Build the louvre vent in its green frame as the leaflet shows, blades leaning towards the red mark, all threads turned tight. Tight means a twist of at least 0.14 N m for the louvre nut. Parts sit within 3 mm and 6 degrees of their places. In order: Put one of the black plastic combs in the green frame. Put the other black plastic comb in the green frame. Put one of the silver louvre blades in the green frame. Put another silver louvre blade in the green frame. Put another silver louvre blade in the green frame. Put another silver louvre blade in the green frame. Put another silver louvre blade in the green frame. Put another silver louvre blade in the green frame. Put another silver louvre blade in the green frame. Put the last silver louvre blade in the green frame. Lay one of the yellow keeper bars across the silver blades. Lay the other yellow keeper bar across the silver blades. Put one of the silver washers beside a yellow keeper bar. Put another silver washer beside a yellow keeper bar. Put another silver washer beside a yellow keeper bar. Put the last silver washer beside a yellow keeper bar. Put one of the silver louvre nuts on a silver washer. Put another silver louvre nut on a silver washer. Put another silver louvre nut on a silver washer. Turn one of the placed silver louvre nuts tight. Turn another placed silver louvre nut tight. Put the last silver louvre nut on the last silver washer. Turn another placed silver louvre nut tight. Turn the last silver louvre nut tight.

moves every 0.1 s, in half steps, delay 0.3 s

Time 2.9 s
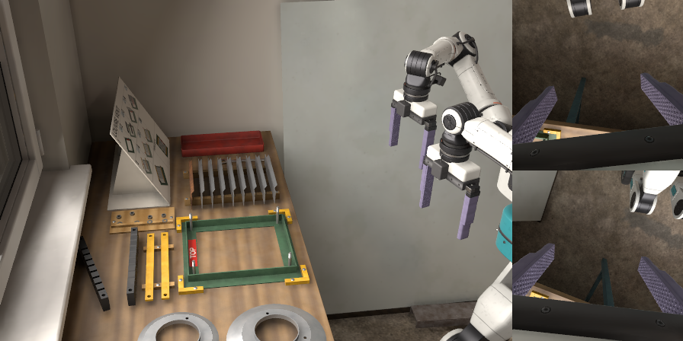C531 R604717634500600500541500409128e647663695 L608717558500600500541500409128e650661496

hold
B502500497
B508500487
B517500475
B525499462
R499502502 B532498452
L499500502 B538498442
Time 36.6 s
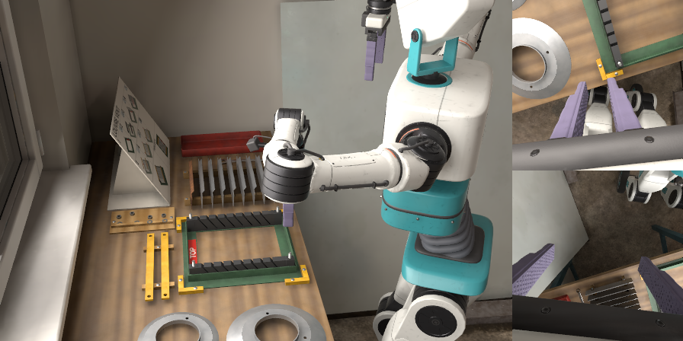C531 R583677689500600500467500406128e656623703 L519725569501600500503500600031e516647494

B499500578
B499500576
B499500573
B500500568
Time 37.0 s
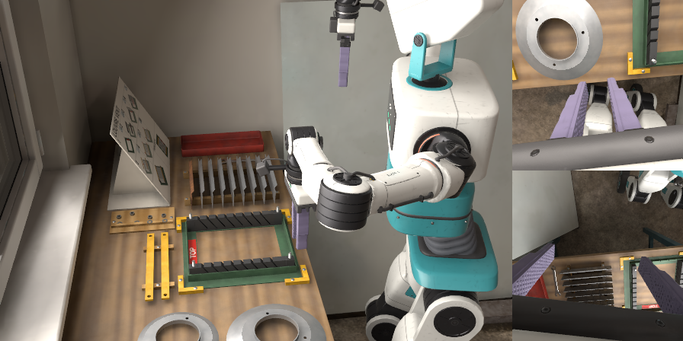C531 R559677679500600500490500401128e627623709 L525725547501600500480500598031e539647474

B500500561
B500500554
B500500546
B500500537
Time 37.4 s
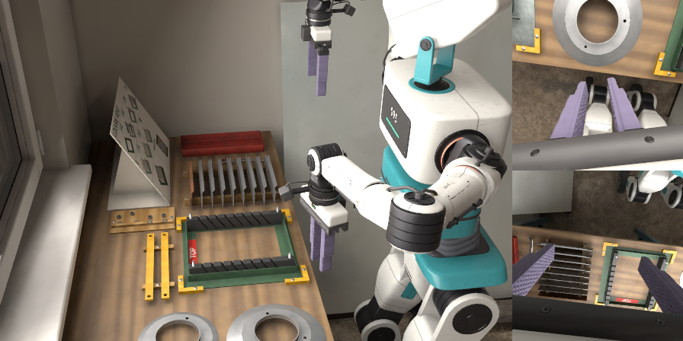C531 R538677662500600500515500401128e593623708 L537725526500600501456500590031e572647457

B499500527
R502500501 L499500502 B499500516
hold
hold
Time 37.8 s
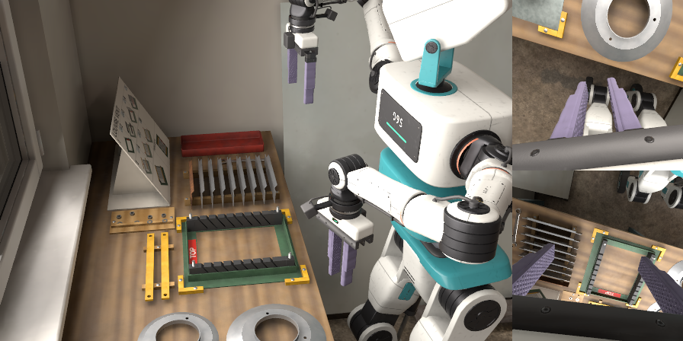C531 R528677651500600500528500404128e578623704 L545725516500600501445500584031e587647453

hold
hold
hold
hold
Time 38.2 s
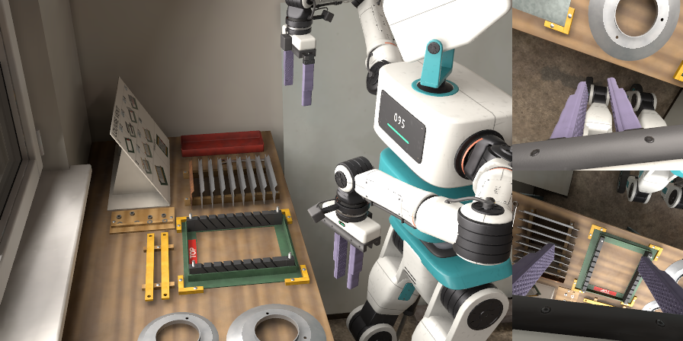C531 R527677650500600500529500404128e578624704 L547725515500600501444500583031e588647453

R496500500497504501500
R491498499494512501500
R484498499492520502500
R477498499489526502500
R469496499484534502500e495518508
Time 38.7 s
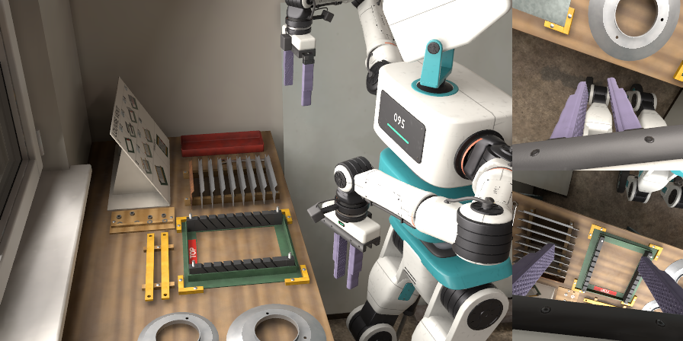C531 R527677650499600498527499404128e578624705 L547725515500600501444500583031e588647453

R463496502483542501500e493522510
R455496504478548500500e495524511
R451496506477554499500e495526511
R444496509473560497500e494530513
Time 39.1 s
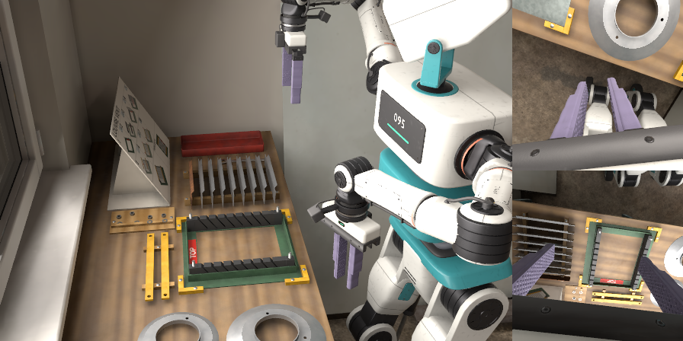C531 R522676650498600491509491401128e577626706 L547725515500600501444500583031e588647453

R438498515471566493500e492530512
R431502522470572490500e491530511
R426506526468576487500e490536512
R423510531465580484500e488540511
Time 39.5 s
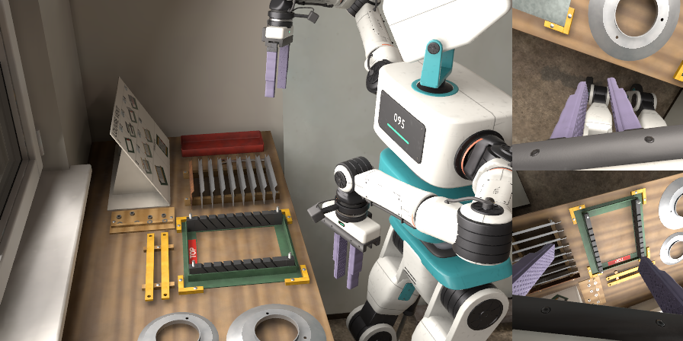C531 R509675651491596472462471412128e576634709 L547725515500600501444500583031e588647453

R420514539463582481500e486540510
R419522545463584476500e483540508
R416530548461586472500e480540506
R416540553460588469500e481540504
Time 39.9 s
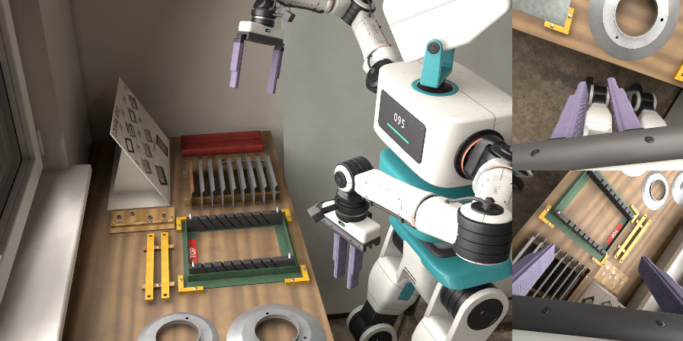C531 R493677657481588456418461458128e572642711 L547725515500600501444500583031e588647453

R418546557462588466500e476536501
R421554559461586465500e474536500
R425562561462586463500e475536498
R429568561462584463500e473532497
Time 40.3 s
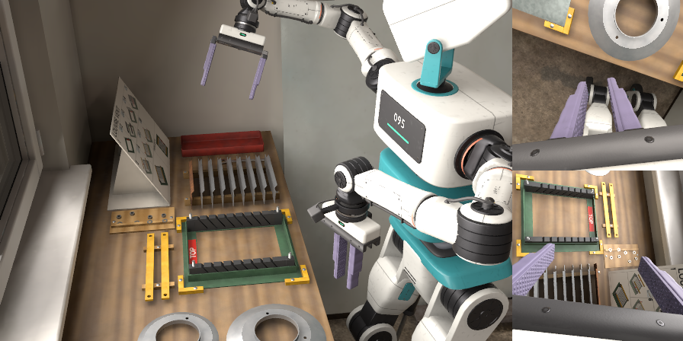C531 R475684668469579448406481528128e567651712 L547725515500600501444500583031e588647453

R434574562463582464500e470530495
R438576562466580464500
R445578560468580465500
R450576558470578466500e472524489
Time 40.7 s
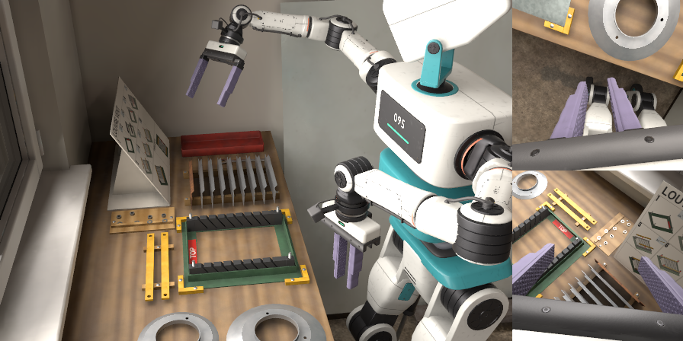C531 R458699681458574449442521579128e560659711 L547725515500600501444500583031e588647453

R455572559472574470500e468518487 Le500496500
R459568557475570472500e468514487
R465562554477568476500e473512487
R471554553480564480500e473514487
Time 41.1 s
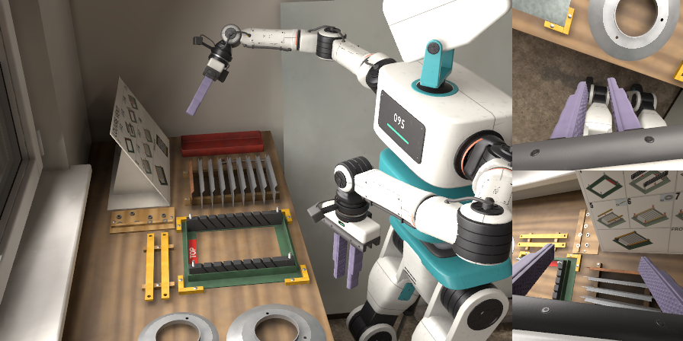C531 R447715694450576457503551586128e553665708 L547725515500600501444500583031e588647453

R474548552483558482500e475508484
R476542549486554484500
R478532545488550490500
R483528541491546492500
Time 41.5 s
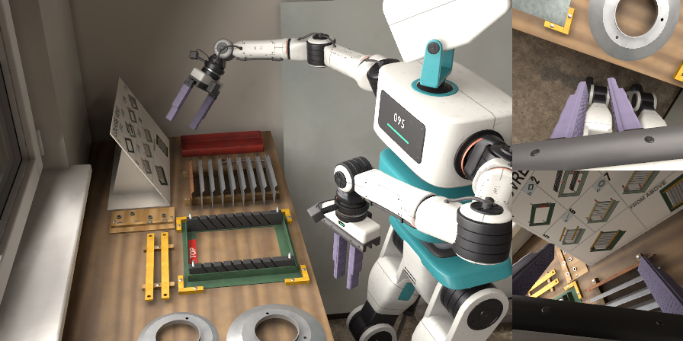C531 R440727704446578468547559566128e548668705 L547725515500600501444500583031e588647453

R487522539493542493500
R487514535493536496500
R488512530495530497500e483494489
R491508525497524498500e487494491
